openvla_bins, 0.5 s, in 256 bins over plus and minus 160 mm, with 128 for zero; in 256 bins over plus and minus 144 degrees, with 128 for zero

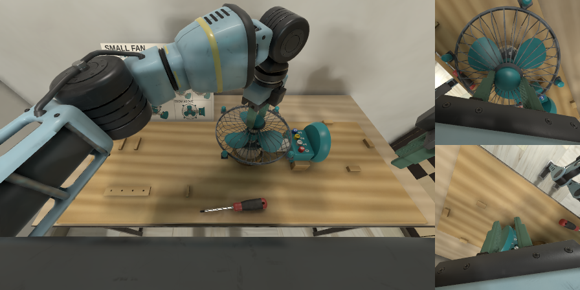R 401 26 336, 0 57 82, -71 58 -40, 26. L 112 -77 450, 0 58 82, 70 -58 41, 47. Base. Head 0 55. Camera 518, 0 -58 -82

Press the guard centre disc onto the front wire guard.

128 128 128 128 128 128 61 128 128 128 128 128 128 85 128 128 128 128 128
